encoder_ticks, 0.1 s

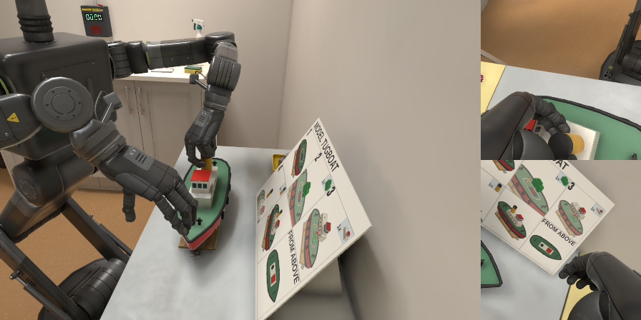R joints 98 62 -84 118 73 -69 41, 473 -217 213, 0 0 -100, 95 32 0, 82, tips 15 -2 124, 21 95 125, 4 95 125, -12 96 122, -28 96 106. L joints 101 36 -95 104 111 -72 -47, 404 85 160, 10 24 -97, 36 90 26, 25, tips 16 -27 124, 23 -66 125, 6 -66 125, -10 -42 56, -22 -42 51. Torso joints 271. Base. Camera 734 -538 552, -30 82 -49, 93 37 3
3160,2757,1094,3396,2879,1265,2517,82,15,-2,124,21,95,125,4,95,125,-12,96,122,-28,96,106,3196,2455,968,3231,3315,1224,1515,25,16,-27,124,23,-66,125,6,-66,125,-10,-42,56,-22,-42,51,271,0,0,2048

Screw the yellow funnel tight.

3159,2757,1094,3396,2878,1266,2517,82,16,-2,124,21,95,125,4,95,125,-12,95,121,-27,97,106,3176,2401,988,3169,3371,1091,1157,10,16,-39,120,23,-63,124,6,-60,123,-10,-43,56,-22,-42,51,272,0,0,2048
